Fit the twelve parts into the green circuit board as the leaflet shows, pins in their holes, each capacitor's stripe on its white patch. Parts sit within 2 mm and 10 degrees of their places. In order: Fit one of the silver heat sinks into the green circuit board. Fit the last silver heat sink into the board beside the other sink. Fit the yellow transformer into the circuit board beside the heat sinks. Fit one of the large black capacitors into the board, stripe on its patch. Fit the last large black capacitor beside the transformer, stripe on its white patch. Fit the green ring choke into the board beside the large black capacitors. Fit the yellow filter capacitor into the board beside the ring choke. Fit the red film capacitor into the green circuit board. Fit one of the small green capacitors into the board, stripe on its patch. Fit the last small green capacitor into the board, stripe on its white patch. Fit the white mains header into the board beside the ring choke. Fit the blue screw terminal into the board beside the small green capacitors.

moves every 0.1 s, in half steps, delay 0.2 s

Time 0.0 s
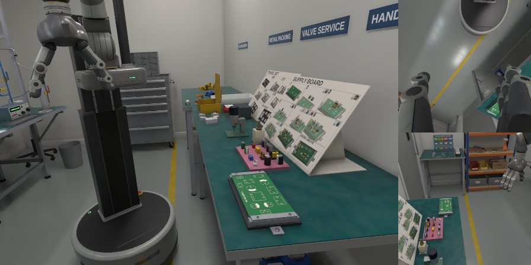C518 R411514411500600500580500560152t500408676i530590678m500590678r470590678e400391493

hold
Ri500503499r500503499
Ri500513494r500513494
Ri500520490r500520490
Ri500527483r500527483
Ri500521485r500521485
Ri500514489r500514489
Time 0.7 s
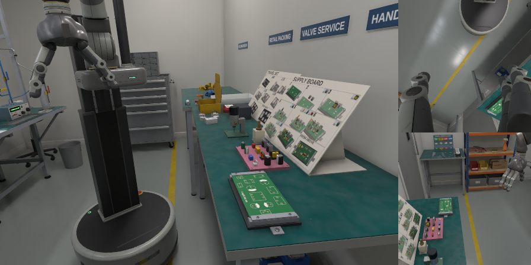C518 R411514411500600500580500560152t500407676i530610668m500590678r470610668e400391493

Ri500507494r500507494
hold
Rt500501500m500499500
R500502500500520500500t500509500m500491500
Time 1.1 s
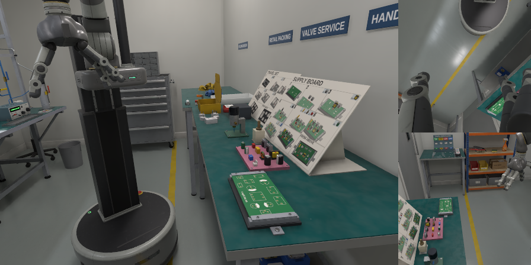C518 R411514411500600500580500560152t500407676i530624657m500590678r470624657e400391493

R500502500500550500500t500512500m500488500
R500502500500548500500t500511499m500489499
Rt500509499m500490499
R500500500500504500500t500507500m500489500
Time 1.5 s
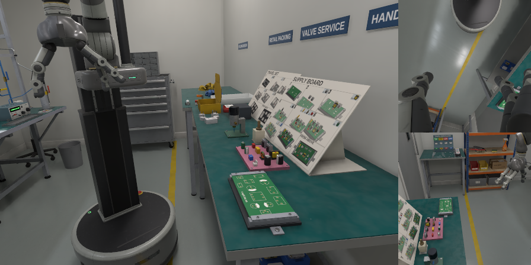C518 R411514411500600500593500537136t500419676i530625657m500578678r470625657e401391493

R500500500t500507500m500488500
Rt500507500m500488500
Rt500507500m500488500
Rt500508500m500488500
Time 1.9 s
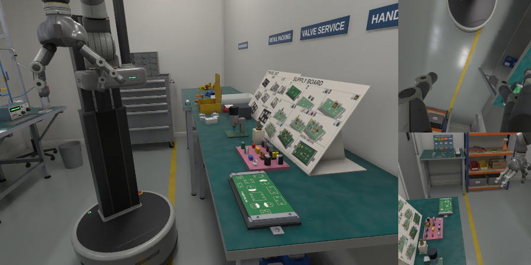C518 R411514411500600500594500535113t500427676i530625657m500564678r470625657e401391493

Rt500508499m500488500 B504500497
Rt500509500m500488500 B515500489
Rt500509500m500488500 B528499478
R502504494t500510500m500488500 B540499468
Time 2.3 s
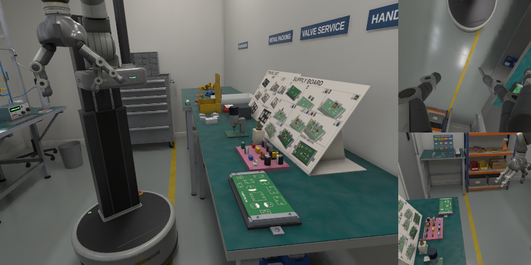C518 R410514409500600500594500534090t500436676i530625657m500549678r470625657e402391491

Rt500510500m500488500 B549498462
R498500499t500510500m500488500 B556498457
Rt500510500m500488500 B560498455
Rt500511500m500488500 B561497454
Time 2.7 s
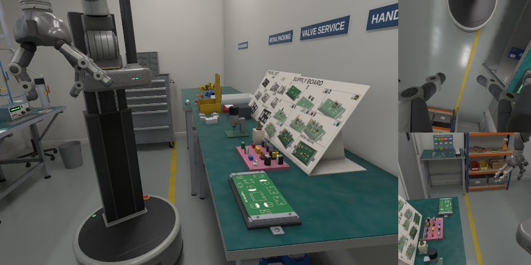C518 R407514389500600500597500523065t500447676i530625657m500535678r470625657e408391471

Rt500512500m500490500 B558497454
Rt500512500m500495500 B553498460
Rt500512500m500497500 B545498467
Rt500513500 B535499473
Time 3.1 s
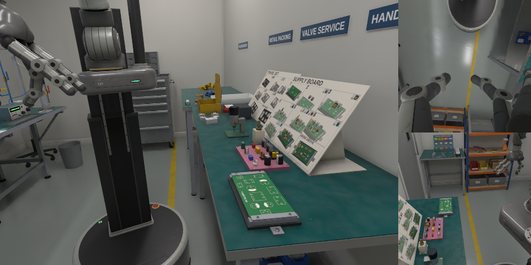C518 R400514364500600500600500509040t500459676i530625657m500523678r470625657e412391446

Rt500513500 B522499483
R501498503t500502499m500496499 B510500493
Rt500507497i500496504m500487495r500496504
Rt500502500i500501500m500499500r500501500
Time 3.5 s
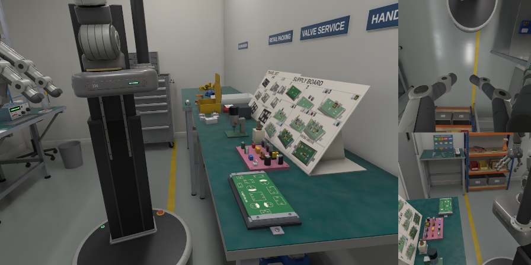C518 R396514354500600500600500503026t500472676i530625657m500521678r470625657e413391435

Rt500508499i500497502m500494498r500497502
Rt500512497i500495504m500488496r500495504
Rt500499501i500502498m500505502r500502498
Rt500498501i500505496m500510503r500505496
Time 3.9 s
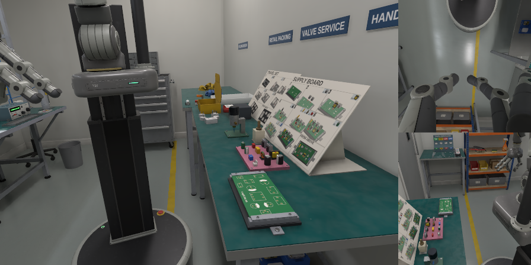C518 R396514354500600500600500503009t500479674i530618662m500511675r470618662e413391435

Rt500496502i500505496r500505496
Ri500505496r500505496
hold
R502500501
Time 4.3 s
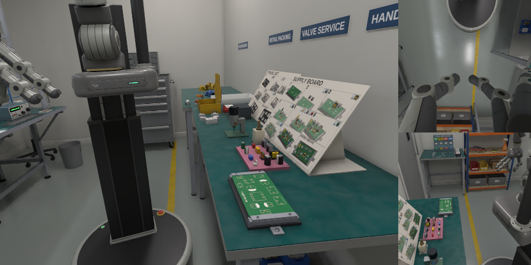C518 R396514354500600500600500503021t500477676i530623659m500520678r470623659e413391435

R514500508500508500500i500502498r500502498
R531500520500518500500
R556506537500530500500i500503497r500503497
R578514551501542498500
R594520560499550497500
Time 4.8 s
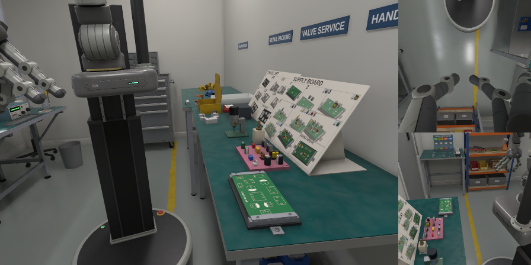C518 R401514357500600500600500493021t500476676i530622659m500521678r470622659e414389439

R601522565500554500500
R601522565501554498500
R601524565499554497500
R599526564499554497500
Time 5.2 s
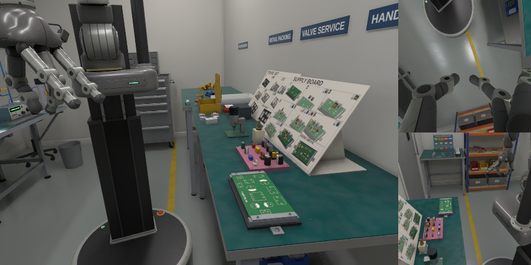C518 R422519371500600499590500456021t500476676i530622659m500521678r470622659e418387448

R597526563501554498500
R598524561501554498500
R598524561499554497500
R595526562499552497500
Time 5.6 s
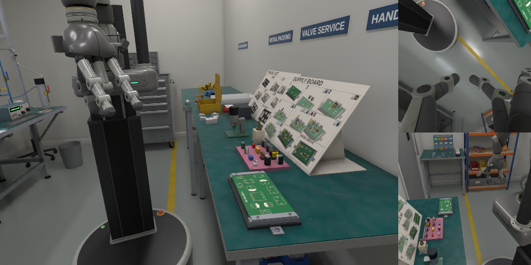C518 R441524383501600499568499427021t500476676i530622659m500521678r470622659e420386452

R591526561499550497500
R592526559499552497500
R596526560499552497500
R598528561499552497500
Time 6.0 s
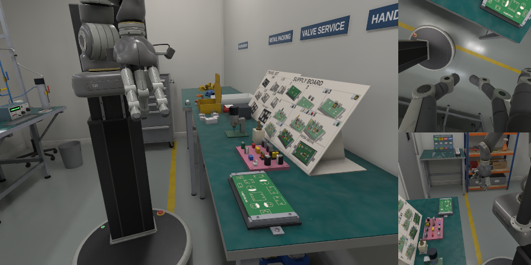C518 R465531399500600497530497405021t500476676i530622659m500521678r470622659e428387453

R599530564501554498500
R601530565501556498500
R601530565498556499500e578524522
R601530565498556499500
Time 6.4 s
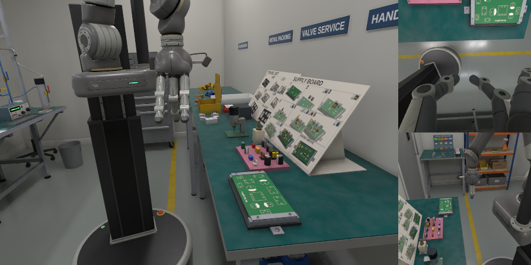C518 R487537413499600496489496401021t500476676i530622659m500521678r470622659e443391454

R603530565498556499500
R601530565499554497500
R601532565499554497500
R601532565498556499500
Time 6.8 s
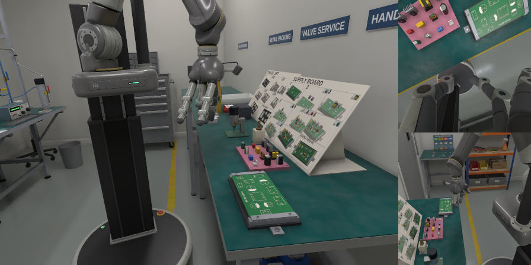C518 R510544427496600496448495415021t500476676i530622659m500521678r470622659e461398461

R601532563500556500500
R601534563500554500500
R601534563498554499500
R599534564499552497500
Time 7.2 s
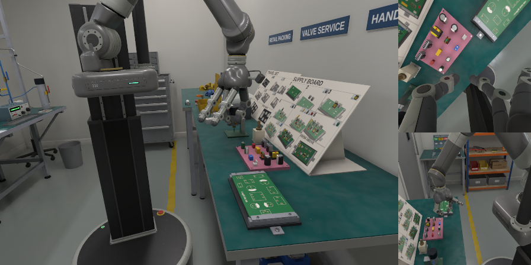C518 R532551442494600497417493444021t500476676i530622659m500521678r470622659e478411471

R594536560501550498500
R577532548500542500500
R556526532498530499500
R533518520499518497500
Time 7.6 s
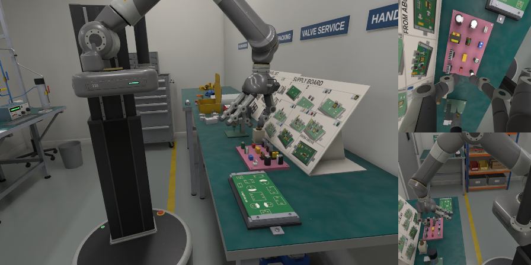C518 R554559455492600499402492481021t500476676i530622659m500521678r470622659e490426481

R510512507502508496500
R501506498
hold
hold
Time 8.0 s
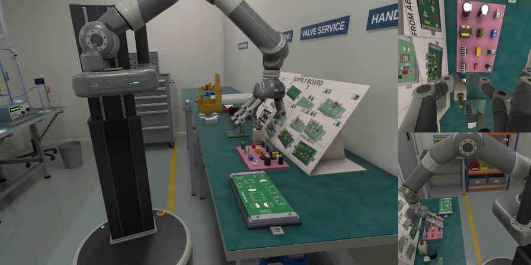C518 R560563460493600499401493493021t500476676i530622659m500521678r470622659e493430483

hold
R498516495
R499532493
R500540496
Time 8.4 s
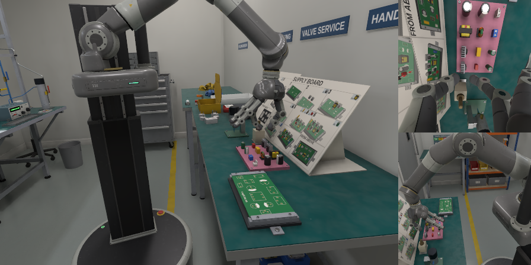C518 R560564459493600500400493493021t500476676i530622659m500521678r470622659e493431483

R499542497
R498540499
R500534500
R500526500
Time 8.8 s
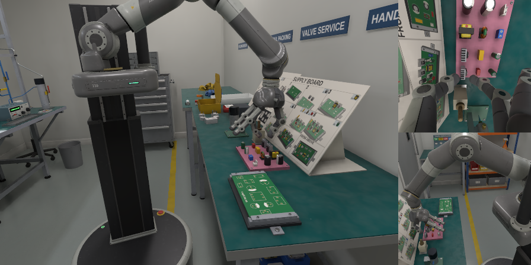C518 R560573458493600500401493493021t500476676i530622659m500521678r470622659e497437482

R500516500
hold
hold
R498500499
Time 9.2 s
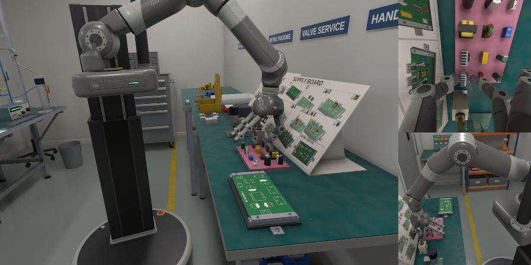C518 R560578458493600500401493493021t500476676i530622659m500521678r470622659e498439482

hold
Rt500504500i500502498m500497500r500502498
Rt500505500m500496500
Rt500505500m500496500
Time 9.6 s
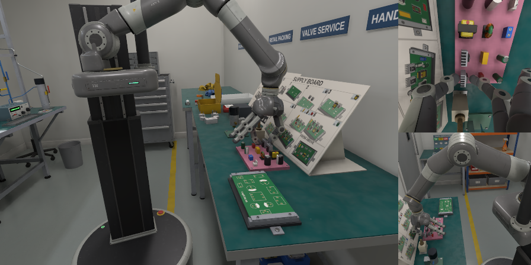C518 R560578458493600500400493493021t500477676i530622659m500521678r470622659e498439482

Rt500505500i500503497m500496500r500503497
Rt500502499m500496499
Rt500507497i500500499m500487495r500500499
Rt500513494i500497503m500479490r500497503
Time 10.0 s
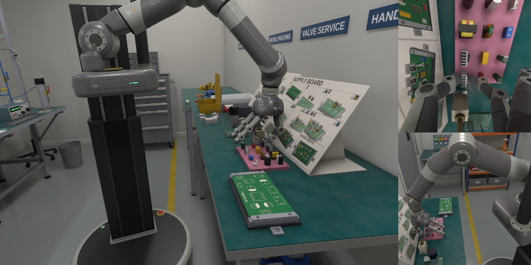C518 R560578458493600500400493493014t500481676i530621660m500518678r470621660e498439482

Rt500514494i500494505m500478490r500494505
R500498500t500515494i500493505m500478490r500493505
R500492500i500493505r500493505
R500486500i500495504r500495504
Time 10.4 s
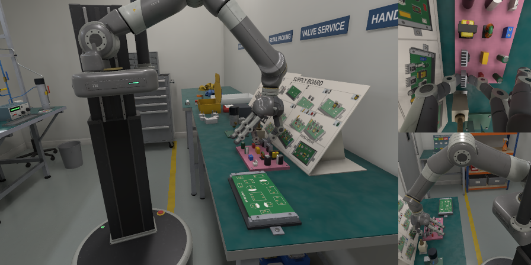C518 R560578458493600500400493493011t500482675i530615666m500516677r470615666e498439482

R500482500i500494504r500494504
R499474497i500496503r500496503
R496448483i500499501r500499501
R492420464
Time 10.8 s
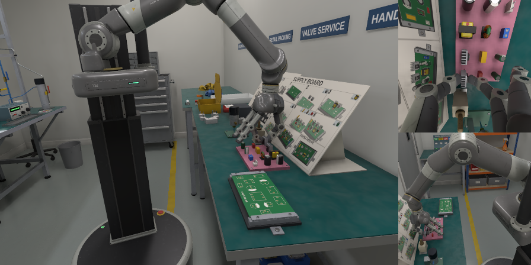C518 R560575458493600500400493493011t500482675i530607671m500516677r470607671e497438482

R484410436
R480414413499500502500
R479430397
R477448390
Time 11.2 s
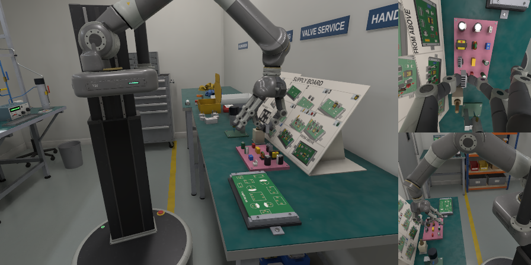C518 R557558448494600499400494493011t500482675i530608670m500516677r470608670e492428479

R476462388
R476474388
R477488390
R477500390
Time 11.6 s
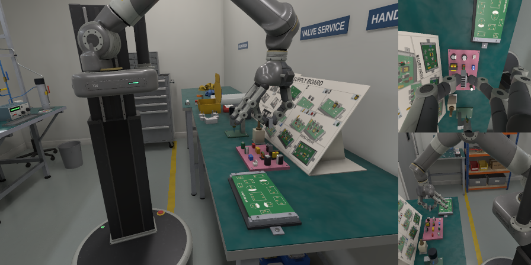C518 R552546420493600499401493493011t500482675i530608670m500516677r470608670e487422464

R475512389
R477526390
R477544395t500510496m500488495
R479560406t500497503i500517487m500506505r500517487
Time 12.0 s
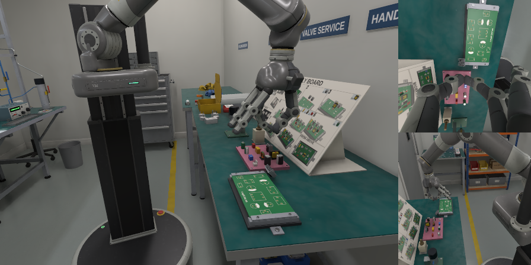C518 R547549396493600500401493493000t500488673i530608670m500506673r470608670e489427450

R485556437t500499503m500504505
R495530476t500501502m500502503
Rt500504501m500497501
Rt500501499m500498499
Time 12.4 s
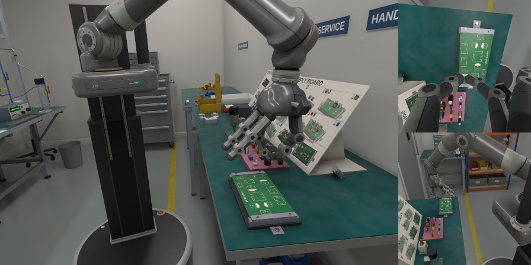C518 R543559381492600500401492493001t500487676i530620661m500510678r470621661e491435441

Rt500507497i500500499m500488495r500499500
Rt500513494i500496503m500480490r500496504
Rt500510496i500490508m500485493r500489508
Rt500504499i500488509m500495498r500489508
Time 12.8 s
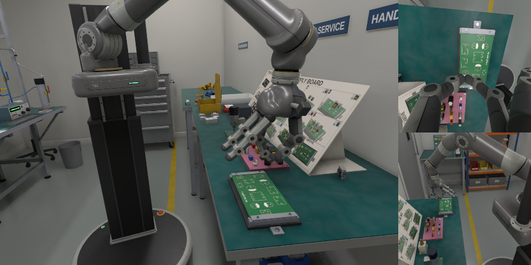C518 R544559382493600499401493493000t500489675i530618663m500507677r470619662e491435441

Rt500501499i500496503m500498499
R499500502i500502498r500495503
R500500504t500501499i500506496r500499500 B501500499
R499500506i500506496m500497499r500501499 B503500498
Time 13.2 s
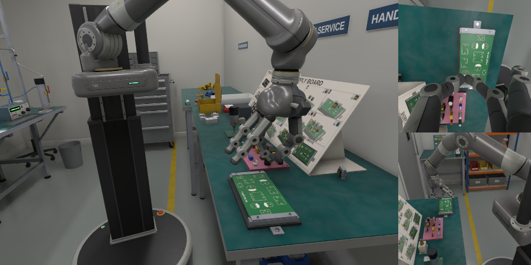C518 R544559382493600499401493493000t500489675i530609669m500508678r470608670e491435441

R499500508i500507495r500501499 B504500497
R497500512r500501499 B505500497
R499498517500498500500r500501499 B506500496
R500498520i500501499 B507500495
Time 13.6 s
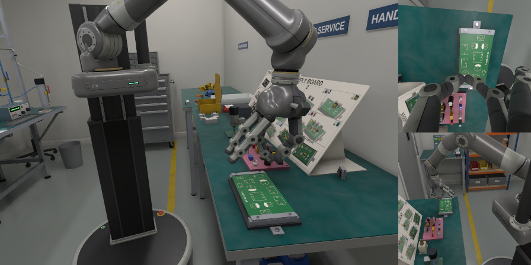C518 R543559382493600499400493493000t500488675i530615665m500508678r470609669e491434440

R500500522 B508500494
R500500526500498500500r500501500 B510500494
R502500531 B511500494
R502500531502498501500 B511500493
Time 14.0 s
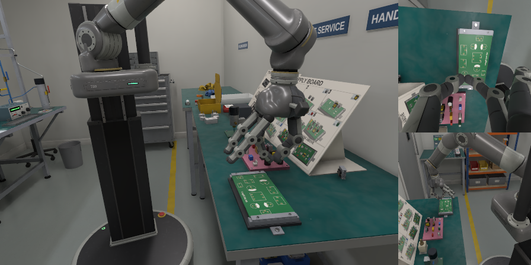C518 R543559381493600499400493493000t500488675i530613667m500508678r470610668e491432438

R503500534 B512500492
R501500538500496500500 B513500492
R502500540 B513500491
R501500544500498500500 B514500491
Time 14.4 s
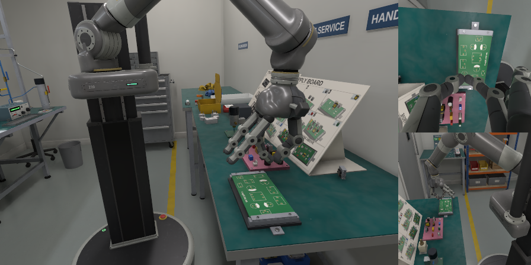C518 R543559380493600499400493494000t500488675i530613667m500508678r470611668e492430436

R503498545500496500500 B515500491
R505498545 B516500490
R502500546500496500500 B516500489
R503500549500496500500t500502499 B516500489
